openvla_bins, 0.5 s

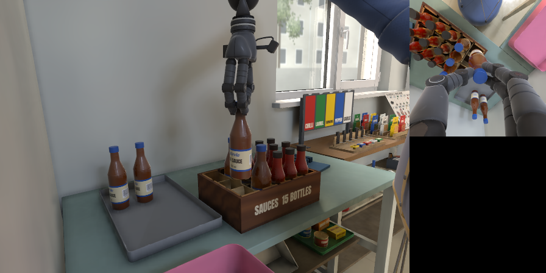R 94 -78 629, 1 98 19, -46 17 -87, 13, tips 0 -18 175, 15 17 177, -15 19 177. Base. Camera 387, -4 -98 -21

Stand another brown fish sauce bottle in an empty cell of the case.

132 138 131 128 127 128 0 128 128 128 128 128 128 128 128 128 128 128 128
